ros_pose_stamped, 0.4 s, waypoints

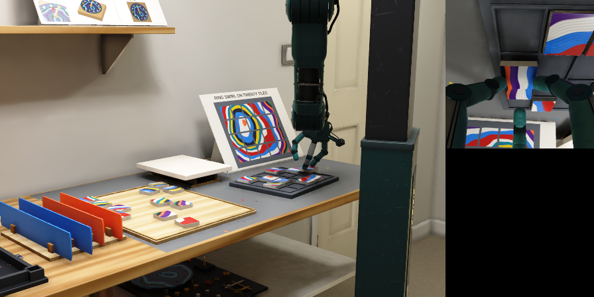R 197 -514 57, 33 -12 -94, 71 69 17, 46, tips 0 -29 153, 25 14 153, -32 18 152. Base. Camera -233 1374 479, 35 -92 -19, -93 -36 0
pose: {position: {x: 0.1972, y: -0.5141, z: 0.0571}, orientation: {x: 0.396, y: 0.901, z: 0.013, w: 0.178}}
gripper: {position: 0.0460}
thumb: {thumb_x: 0.0000, thumb_y: -0.0286, thumb_z: 0.1529}
index: {index_x: 0.0250, index_y: 0.0144, index_z: 0.1529}
middle: {middle_x: -0.0316, middle_y: 0.0182, middle_z: 0.1524}
base: {forward: 0.0000, left: 0.0000, turn_left: 0.000}

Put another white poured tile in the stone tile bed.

pose: {position: {x: 0.1967, y: -0.5132, z: 0.0441}, orientation: {x: 0.397, y: 0.900, z: 0.012, w: 0.178}}
gripper: {position: 0.0312}
thumb: {thumb_x: 0.0000, thumb_y: -0.0223, thumb_z: 0.1509}
index: {index_x: 0.0153, index_y: 0.0086, index_z: 0.1490}
middle: {middle_x: -0.0312, middle_y: 0.0183, middle_z: 0.1523}
